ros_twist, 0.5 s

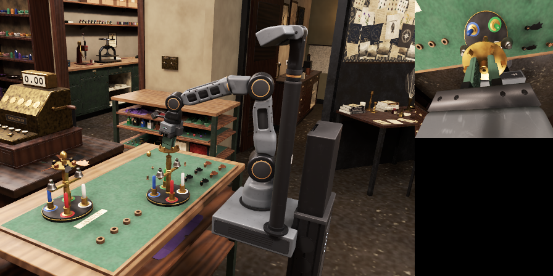R 438 98 252, 17 0 -99, 0 -100 0, 18. Base. Camera -301 1276 731, 41 -86 -30, -90 -44 4

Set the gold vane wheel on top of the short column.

twist: {linear: {x: 0.000, y: 0.000, z: -0.025}, angular: {x: 0.00, y: 0.00, z: 0.00}}
gripper: {position: 0.000}
cmd_vel: {linear: {x: 0.000, y: 0.000}, angular: {z: 0.000}}
